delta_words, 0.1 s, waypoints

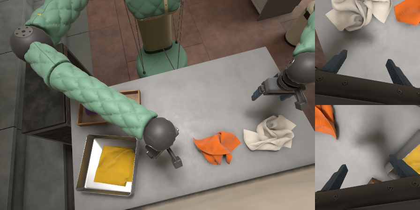R -42 663 89, -1 100 0, -70 0 -72, 103. L 370 663 264, 0 100 0, -100 0 4, 96. Base. Camera 830, -9 93 35, 99 10 0

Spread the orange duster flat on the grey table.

R right 72 away 17 cw 10 open 1 L right 0 B500500500
